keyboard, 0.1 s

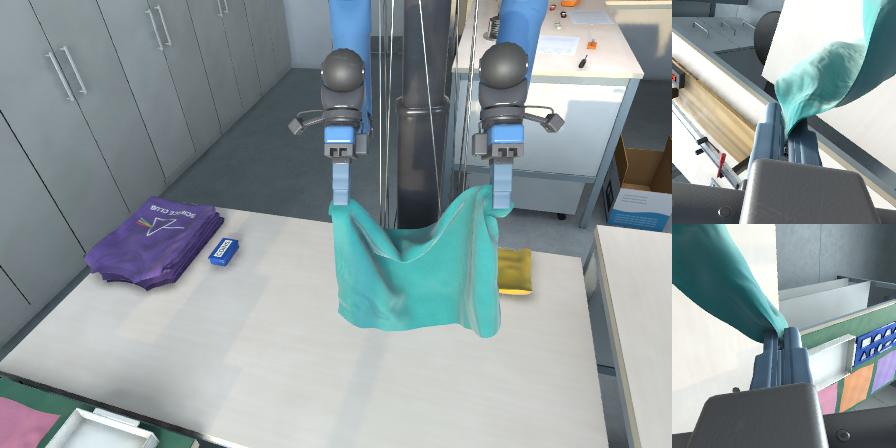R -28 461 641, -8 82 -56, -10 -57 -82, 3. L 240 460 601, -6 82 -56, 10 57 82, 7. Base. Camera 1713, -5 63 78, 100 8 0

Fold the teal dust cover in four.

R> x3 B -9 -20 -1.5
